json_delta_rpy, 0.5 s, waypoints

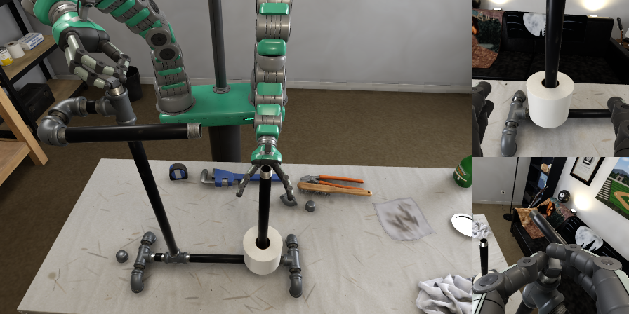R 781 -156 668, 73 58 -35, 68 -62 38, 3, tips 0 -11 144, 12 4 142, -12 15 146. L 696 125 222, 92 -13 -38, -14 -99 0, 126, tips 0 75 146, 12 -74 147, -12 -74 147. Camera 1261 40 925, -72 1 -70, 4 100 -4

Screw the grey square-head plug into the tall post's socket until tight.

{"right": {"position": {"x": 0.2, "y": 1.6, "z": 2.0}, "rotation": {"roll": -0.1, "pitch": 0.0, "yaw": -24.4}, "grip": 0.00, "thumb": {"thumb_x": 0.0, "thumb_y": 15.1, "thumb_z": -7.4}, "index": {"index_x": 0.0, "index_y": -2.0, "index_z": 0.0}, "middle": {"middle_x": 0.0, "middle_y": -15.8, "middle_z": -5.8}}, "left": {"position": {"x": 0.0, "y": 0.2, "z": -0.2}, "thumb": {"thumb_x": 0.0, "thumb_y": -0.1, "thumb_z": 0.1}, "index": {"index_x": 0.0, "index_y": 0.6, "index_z": 0.0}, "middle": {"middle_x": 0.0, "middle_y": 0.4, "middle_z": 0.0}}}
